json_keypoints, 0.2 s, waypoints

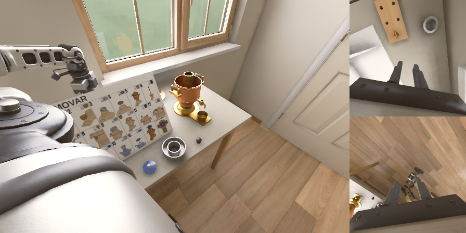R 320 -320 364, 0 0 -100, -73 -68 0, 42. L 228 666 149, -3 4 -100, 72 70 0, 29. Base. Head 40 45. Camera 102 53 526, 54 46 -70, 65 -76 0
{"right": {"points": [320.3, -320.3, 483.8, 342.5, -298.8, 363.8, 297.1, -340.7, 363.8]}, "left": {"points": [231.0, 661.3, 268.6, 244.9, 682.5, 148.8, 210.2, 648.6, 148.6]}, "base": [0.0, 0.0, 0.000], "head": [0.703, 0.780]}

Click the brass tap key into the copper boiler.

{"right": {"points": [320.1, -320.2, 483.9, 342.4, -298.8, 364.0, 297.0, -340.7, 363.9]}, "left": {"points": [181.8, 670.2, 238.7, 191.8, 692.2, 118.7, 167.4, 650.2, 118.7]}, "base": [0.1, -0.1, 0.000]}
